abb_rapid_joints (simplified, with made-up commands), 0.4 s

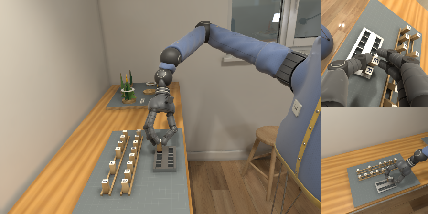R joints 116 56 -114 128 -38 16 145, 628 -81 93, 7 66 -75, 89 29 34, 10, tips 0 -17 176, 15 14 177, -15 18 178. Torso joints 490. Base. Camera 558 710 543, 7 -93 -37, -100 -5 -6
MoveAbsJ [115.9,56.1,-113.8,128.3,-37.8,16.4,145.0], v10, fine, tool0;
g_MoveTo 10.1;
Set_thumb [0.0,-16.8,175.9];
Set_index [15.2,14.2,177.4];
Set_middle [-15.2,17.5,178.0];
Set_torso [490.1];
Set_base [0.0,0.0,0.0];

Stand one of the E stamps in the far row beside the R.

MoveAbsJ [115.3,56.4,-114.1,128.5,-37.7,15.5,143.3], v30, fine, tool0;
g_MoveTo 6.2;
Set_thumb [0.0,-14.0,175.4];
Set_index [15.2,14.1,177.5];
Set_middle [-15.2,14.1,177.0];
Set_base [0.1,0.1,0.0];
